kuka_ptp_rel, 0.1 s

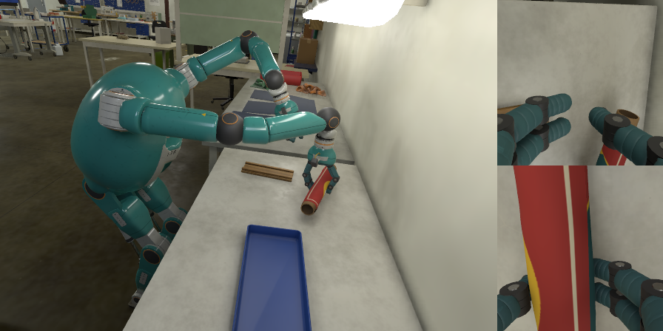R joints 110 23 -48 31 -117 97 45, 691 -94 58, 5 -2 -100, -95 29 -5, 39, tips 0 -42 146, 12 14 149, -12 15 148. L joints 144 61 -113 107 -94 56 74, 597 118 141, 49 -4 -87, 87 -6 50, 14, tips 0 16 146, 12 -15 147, -12 -15 147. Torso joints 392. Base. Camera 588 -943 554, -14 87 -47, 98 20 8

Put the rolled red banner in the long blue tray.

R: PTP_REL {A1 0.63, A2 0.78, A3 0.15, A4 0.84, A5 0.37, A6 1.16, A7 0.18}
R: GRIP(24.2)
R: SET_thumb({thumb_x 0.0, thumb_y -1.2, thumb_z 0.1})
R: SET_index({index_x 0.0, index_y -2.2, index_z 0.3})
R: SET_middle({middle_x 0.0, middle_y -1.2, middle_z 0.2})
